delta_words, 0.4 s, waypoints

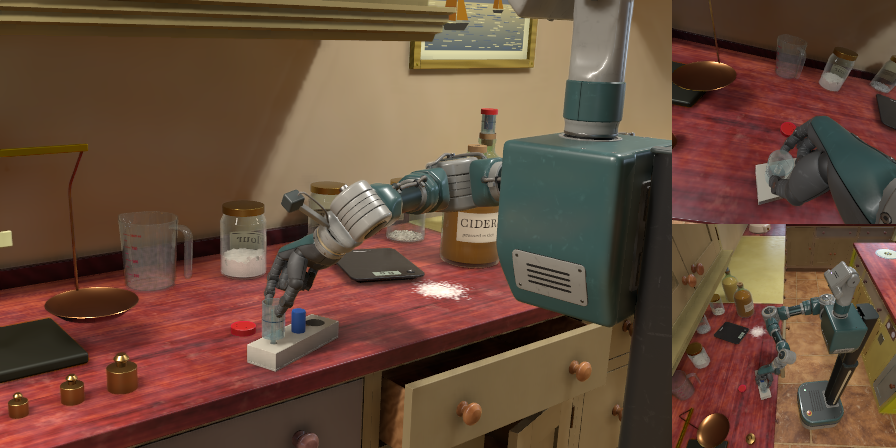R -86 433 1197, -39 91 -17, -41 -1 91, 19, tips 15 23 124, 16 71 125, 6 44 66, -10 40 58, -21 41 53. Base. Camera 1452, 1 24 97, 100 -3 0

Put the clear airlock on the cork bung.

R up 14 close 15t501512497i501487497m500501496r499502498l500501498
